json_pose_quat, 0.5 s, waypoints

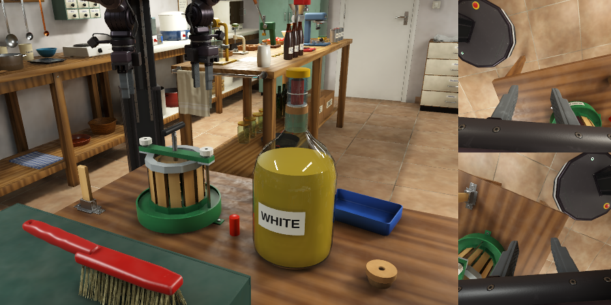R 424 -115 267, 0 0 -100, -92 39 0, 48. L 426 115 267, 0 0 -100, 93 38 0, 48. Base. Camera 1615 -266 511, -87 34 -36, 37 93 -3
{"right": {"position": [0.424, -0.115, 0.267], "rotation": [0.003, 0.554, -0.833, 0.001], "gripper": 0.048}, "left": {"position": [0.426, 0.115, 0.267], "rotation": [0.002, 0.557, 0.830, 0.000], "gripper": 0.048}, "base": [0.000, 0.000, 0.000]}

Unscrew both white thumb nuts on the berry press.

{"right": {"position": [0.424, -0.117, 0.267], "rotation": [0.002, 0.553, -0.833, 0.000]}, "left": {"position": [0.425, 0.113, 0.267]}, "base": [0.003, 0.033, -0.048]}
